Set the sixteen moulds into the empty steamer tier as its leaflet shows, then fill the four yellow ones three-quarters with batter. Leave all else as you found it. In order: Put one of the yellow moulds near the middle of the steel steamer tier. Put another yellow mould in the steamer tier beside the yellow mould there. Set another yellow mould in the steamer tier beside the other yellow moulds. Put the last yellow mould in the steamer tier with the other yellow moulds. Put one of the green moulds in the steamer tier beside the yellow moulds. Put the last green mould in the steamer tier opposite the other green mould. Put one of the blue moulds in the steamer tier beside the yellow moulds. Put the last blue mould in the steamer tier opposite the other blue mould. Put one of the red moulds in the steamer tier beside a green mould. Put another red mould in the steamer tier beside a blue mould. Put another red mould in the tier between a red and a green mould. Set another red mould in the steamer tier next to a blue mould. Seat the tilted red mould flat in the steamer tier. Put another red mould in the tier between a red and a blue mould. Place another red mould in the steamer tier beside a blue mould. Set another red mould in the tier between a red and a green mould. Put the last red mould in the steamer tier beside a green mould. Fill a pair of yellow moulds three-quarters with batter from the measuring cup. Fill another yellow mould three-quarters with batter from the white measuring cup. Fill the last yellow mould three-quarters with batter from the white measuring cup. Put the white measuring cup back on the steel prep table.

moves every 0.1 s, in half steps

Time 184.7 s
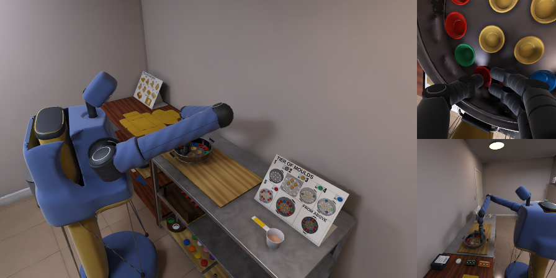C532 R454761622481597514577524441010t500483676i515516678m485515678e514635520

R498486502
R498464502
R498438500e492462482
R498420500e486448478
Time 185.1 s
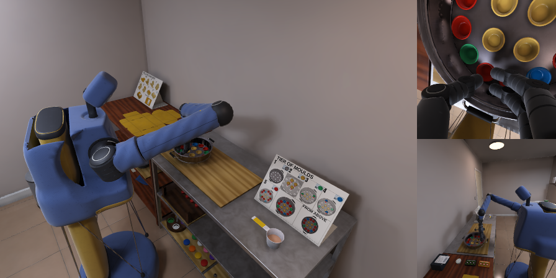C532 R454754622481597514577524441011t500483676i515516678m485516678e513630518

R505410505e487448477
R515416514e488456479
R523432517e489466485
R526452520e492476492
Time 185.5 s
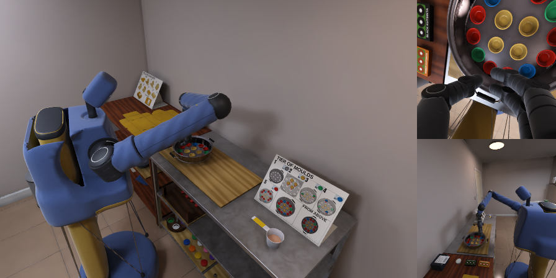C532 R457736624481597515577524441011t500483676i515516678m485516678e510619514

R519472515
R508488508500500500500
hold
hold
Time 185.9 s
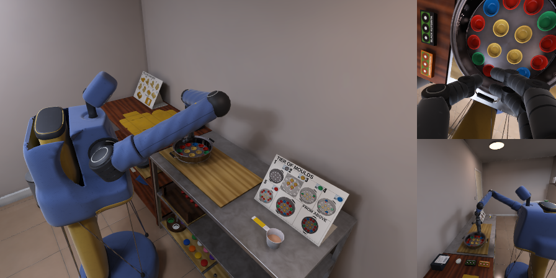C532 R460733626481597515577524441011t500483676i515516678m485516678e509617514

hold
hold
hold
R496500499
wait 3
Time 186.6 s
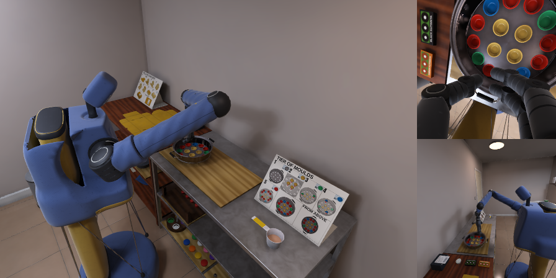C532 R460733626481597515577524441011t500483676i515516678m485516678e509618514

R511498480500504498500t500491500i500509500m500509500
R529498455503508497500t500483500i500517500m500517500
R542498434503514495500t500476500i500523500m500523500
R551500421503516495500t500474500i500526500m500526500
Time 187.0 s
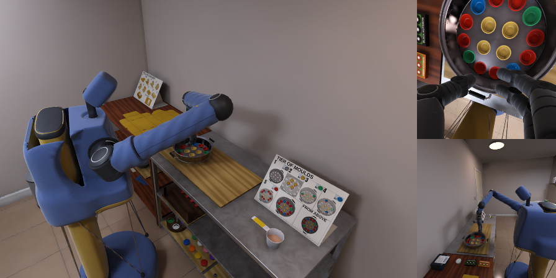C532 R466733617484597517574523437041t500467677i515531678m485530678e512618503

R554500416501518494500t500473500i500528500m500528500e516500401
R556498414502520492500t500479500i500523500m500523500e510496400
R556498414502522492500i500514500e509500397
R554498414502522492500e505504399
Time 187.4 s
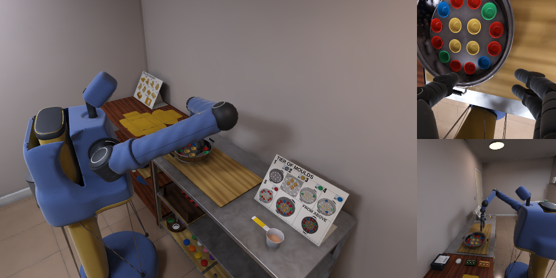C532 R479734599492597522565522427097t500439677i515559678m485559678e514617481

R557500412500524490500e502506400
R556500414500524490500e497506405
R556498414500524490500e493506404
R554498416500524490500e490508408
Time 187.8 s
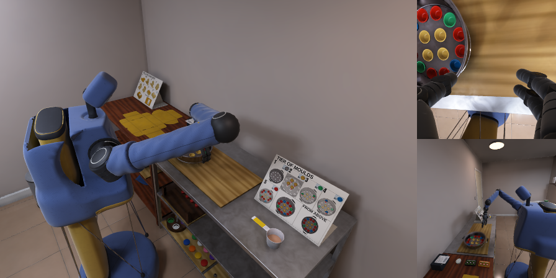C532 R492734579502597524552519417101t500438677i515561678m485561678e513618458

R554498414500526490500e487508411
R556498414498526489500e487510413
R556500416498526489500e484510416
R556500414499526487500
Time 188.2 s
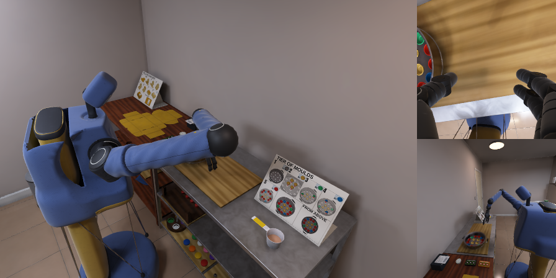C532 R505734560513596523536517408101t500438677i515561678m485561678e510620439

R556498414497526487500
R554498416496528489500
R556498416496528489500e480514436
R556498414496528489500e477512437
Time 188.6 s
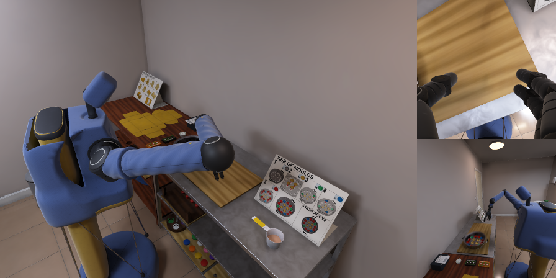C532 R518735541525595518518514403101t500438677i515561678m485561678e506624423

R556498416494528488500e480514444
R558498417494528488500e481518448
R558498417494528488500e481518448
R556498416494526488500e482518455
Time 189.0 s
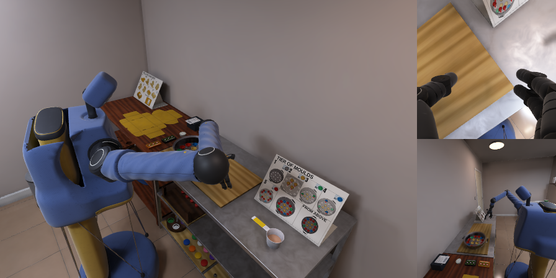C532 R531735522535593510498511401101t500438677i515561678m485561678e501627411

R558498415492528488500e485518460
R558498417492528490500e488522464
R558498417492526490500e485520466
R558498417492526490500e487518468
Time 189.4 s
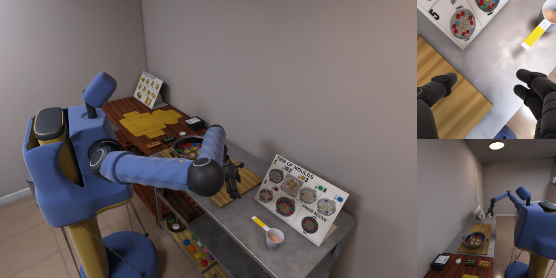C532 R544735502542591498479508402101t500438677i515561678m485561678e497631402

R558498417492526490500e488518471
R557496419492526490500e489516475
R558496417492524492500e490516479
R560496415492524492500e490508481
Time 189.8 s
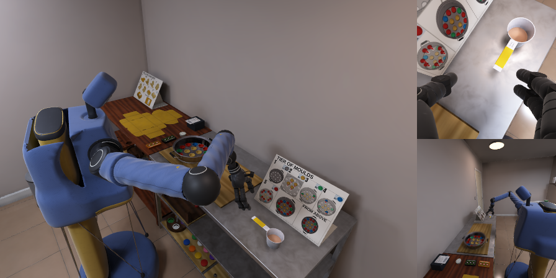C532 R557735483545588486462505408101t500438677i515561678m485561678e494634395

R560498415492524492500e491498488
R558500415492524492500e492496492
R558504417492522492500e495506493
R557512419491520494500e499512494
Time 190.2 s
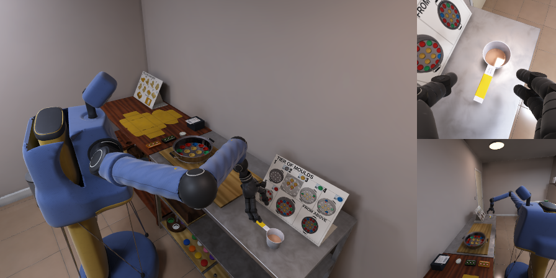C532 R570736464546585473446502416101t500438677i515561678m485561678e491634393

R548528433493518494500e508518502
R536542449493516494500e515520507
R521544470495510497500
R509536490497506497500
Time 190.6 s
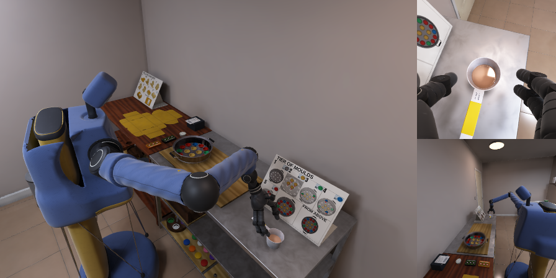C532 R578745452544583465437500422101t500438677i515561678m485561678e493637394

R500518500497504497500
R498502502
hold
hold
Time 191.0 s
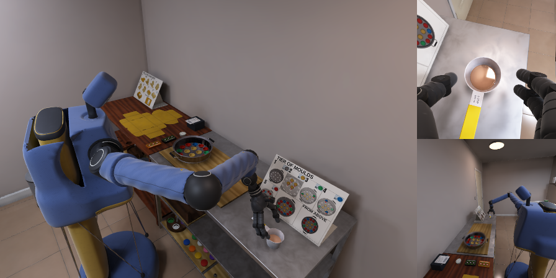C532 R579748451544582463436500423101t500438677i515561678m485561678e495638395

hold
hold
hold
R499494504
hold
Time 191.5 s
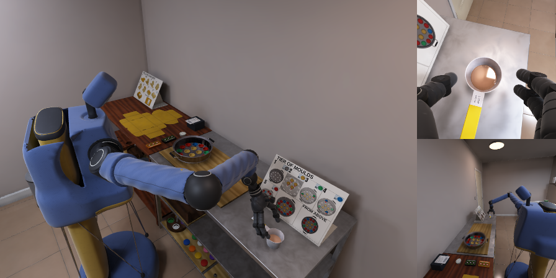C532 R579748452544582463436500423101t500438677i515561678m485561678e495638396

R498496502
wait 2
R507510497
R516524493
R516534491
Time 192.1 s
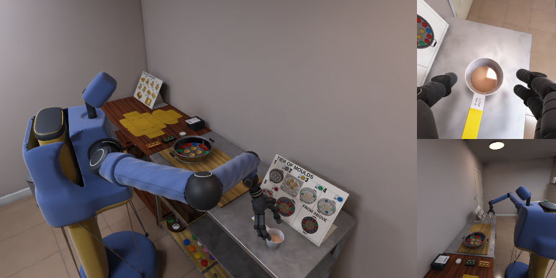C532 R581751451544582463436500423101t500438677i515561678m485561678e496639396

R514536493
R510538494e508518502
R505536497e507514504
R500530498e505522497
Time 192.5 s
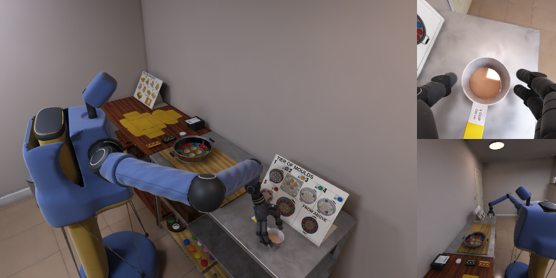C532 R584760449544582463436500423101t500438677i515561678m485561678e498642398

R500520498e504530493
R498510498
hold
hold
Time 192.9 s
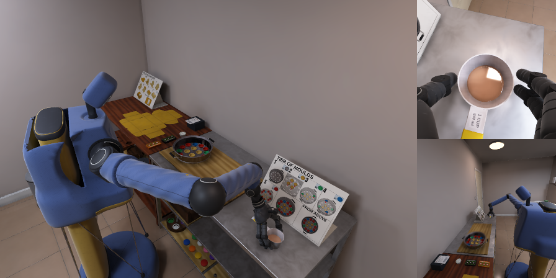C532 R584763449544582463436500423101t500438677i515561678m485561678e499645397

hold
Rt500505500i500496500m500496500
Rt500506500i500495500m500495500
Rm500495500
R498496502i500495500m500495500
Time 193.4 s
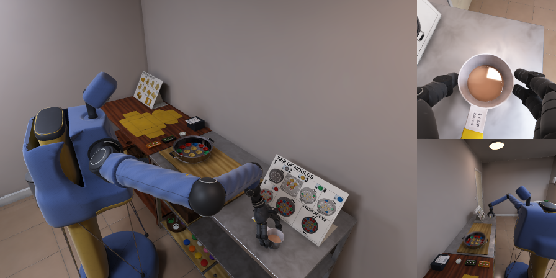C532 R584763449544582463436500423092t500443677i515557678m485557678e498645397

Ri500495500m500495500
Rt500501500i500495500m500495500
Rt500502500i500495500m500495500
Rt500504500i500495500m500495500
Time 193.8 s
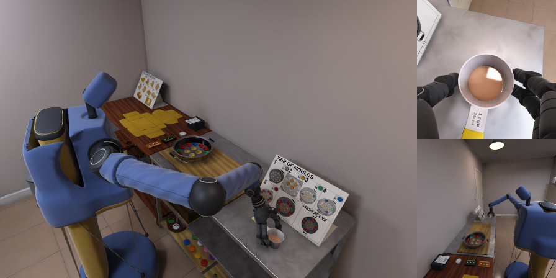C532 R584763449544582463436500423085t500444677i515551678m485551678e499645397

Rt500504500i500495500m500495500
Rt500505500i500495500m500495500
Rt500505500i500495500m500495500
Rt500505500i500495500m500495500
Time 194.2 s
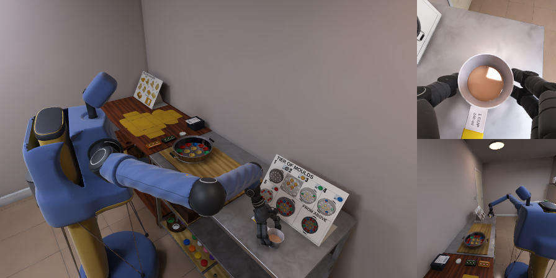C532 R584763449544582463436500423075t500449677i515547678m485545678e499645397

Rt500499500i500501500m500495500
Rt500501500i500499500m500499500
Rt500505499i500496499m500498499
Rt500510499i500493499m500495499
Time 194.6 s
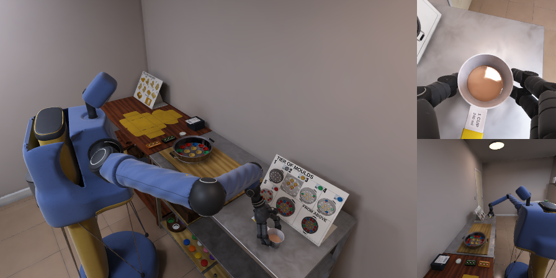C532 R584763449544582463436500423074t500449677i515546678m485544678e499645397

R498494502t500512499i500492499m500493499
R498480502
R498464502i500491499m500492499
R496446501
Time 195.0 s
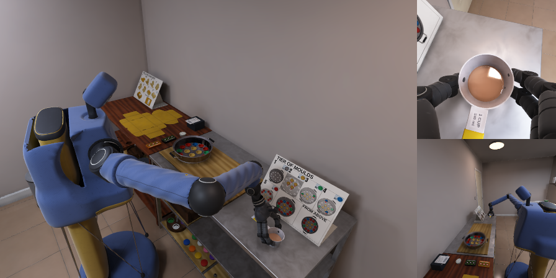C532 R584760449544582463436500423071t500451677i515546678m485544678e498644396

R493436505500498500500
R485430521500492500500e486476491
R475430539500488500500
R461438563500484500500
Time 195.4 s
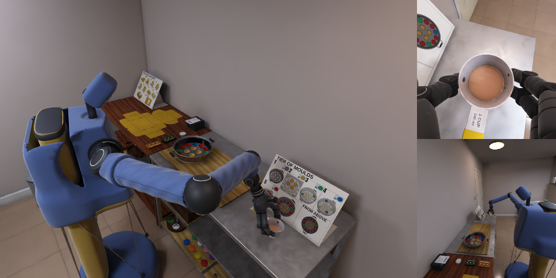C532 R581746453546582466440501420071t500451677i515546678m485543678e494639394

R452454577500482500500
R445468588500478500500e509478525
R443480589500478502500e512476529
R441486589500478502500e515480534
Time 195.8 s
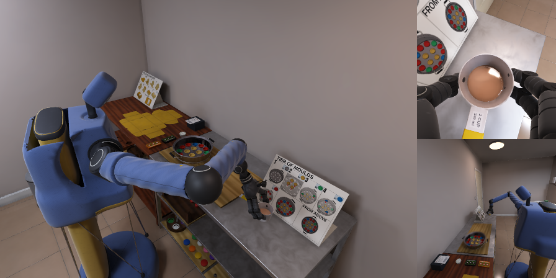C532 R571739472551582473453500411071t500451677i515546678m485543678e496633399

R441492589500476500500e515484534
R440492591500474500500e515482534
R442492591502474500500e516486538
R442492591502474502500e516486538
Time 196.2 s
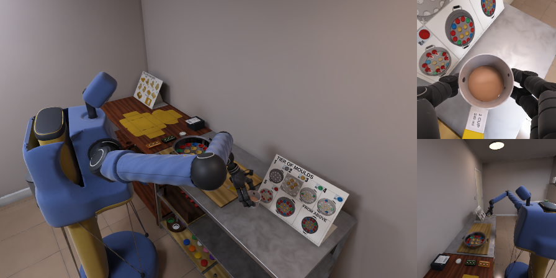C532 R559738491556581483471500404071t500451677i515545678m485543678e500628408

R443492590500474502500e516486537
R443492590502474500500e515486540
R443492590502472500500e513486542
R442492591502472502500e515488542
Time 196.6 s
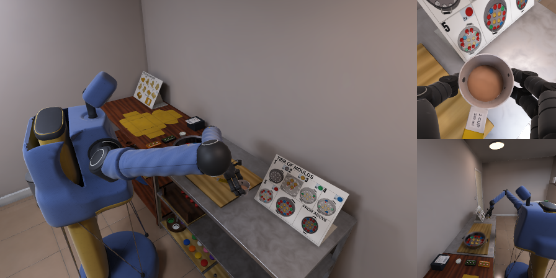C532 R547737511558581494490500400071t500451677i515545678m485543678e503622420

R442492591500472502500e516490545
R442492591500470500500e515488544
R443492590502470500500e513492544
R443492588502472500500e513494544
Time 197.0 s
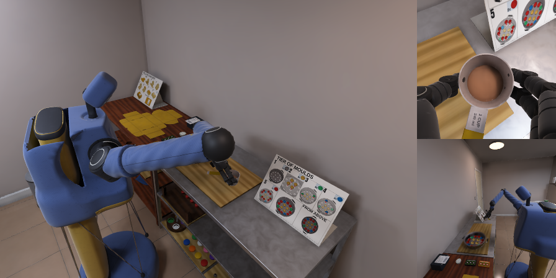C532 R535735531558581506512499401071t500451677i515545678m485543678e507618433

R446492584502474502500e511494543
R466494552500482502500
R488494518
hold
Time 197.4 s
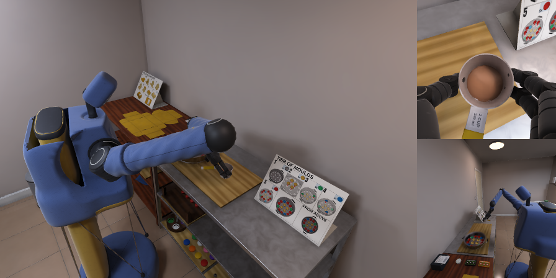C532 R528735543556582513525499403071t500451677i515545678m485543678e508616441

R498496500502500500500
R498496502
R491496514500496500500
R471494547499486504500
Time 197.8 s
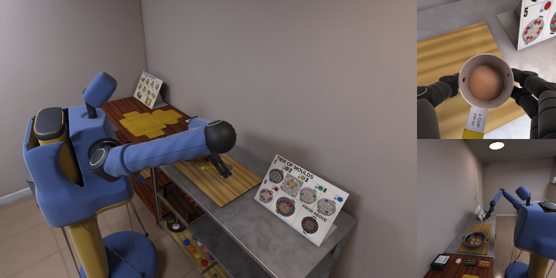C532 R527735544555582515526500403071t500451677i515545678m485543678e509616441

R452492577498476508500
R448490585495474513500e506492545
R450490583492474517500e506492545
R454490578492474519500e505496540
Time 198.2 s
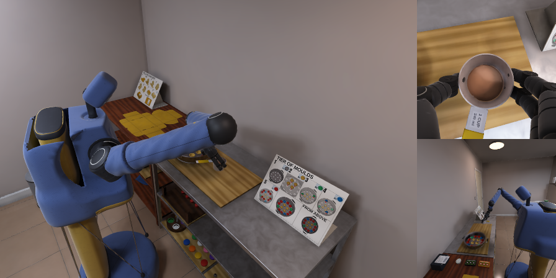C532 R517734561545587520542499409071t500451677i515545678m485543678e510613452

R454490576492476519500
R454490576492476519500
R451492579490476518500
R451492581488478518500e503494577
